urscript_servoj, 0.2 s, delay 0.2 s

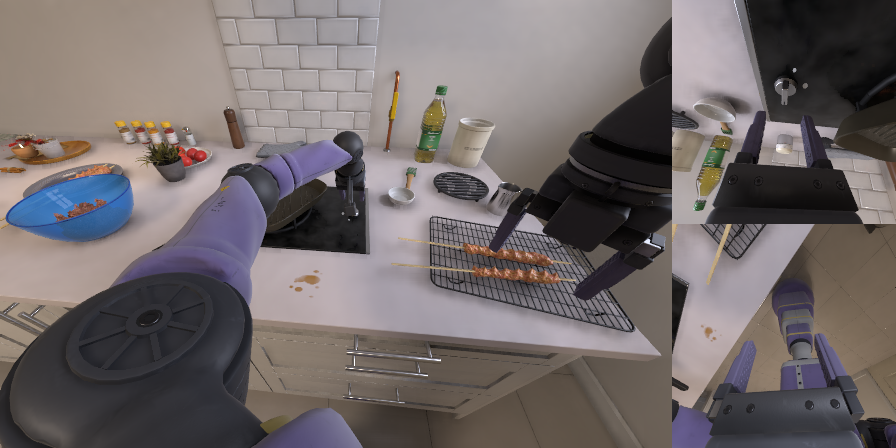R joints 119 4 -89 73 -67 99 -109, 352 49 241, 0 0 -100, 0 -100 0, 68. L joints 76 62 -68 62 66 -72 -139, 455 435 79, 34 22 -91, -63 77 -5, 40. Torso joints 399. Camera 93 69 423, 48 58 -66, 77 -64 0
servoj([2.0706, 0.0633, -1.5522, 1.2727, -1.1688, 1.7355, -1.8953]) # right
rq_move(0) # right
servoj([1.3343, 1.0759, -1.1858, 1.0832, 1.1587, -1.2481, -2.4331]) # left
rq_move(104) # left
set_torso([0.399])

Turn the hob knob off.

servoj([2.0695, 0.0618, -1.5532, 1.2681, -1.1701, 1.7355, -1.8988]) # right
servoj([1.4436, 1.1925, -1.1313, 1.3407, 1.1743, -1.4793, -2.3449]) # left
